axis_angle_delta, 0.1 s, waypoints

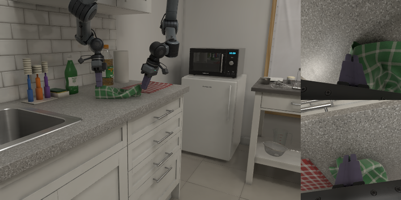R 128 -48 979, 37 0 -93, 2 100 0, 2. L 340 59 986, -16 16 -97, 42 -88 -21, 2. Base. Camera -479 1092 1220, 43 -87 -24, -89 -45 1

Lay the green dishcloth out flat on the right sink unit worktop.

right position: 0.1 0.0 -0.1; rotation: 0.83 -0.13 0.54 0.2; gripper: 0.0
left position: 0.7 -1.3 0.0; gripper: 0.0
base: 0.0 0.0 0.0
